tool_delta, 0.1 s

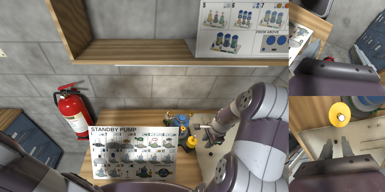R 331 649 317, -1 100 2, 0 -2 100, 30. L -383 596 119, 1 100 0, -96 1 -28, 94. Base. Camera 774, 0 69 72, 100 0 0

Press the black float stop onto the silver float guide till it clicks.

R462489533500499497500 L500500500 B500500500
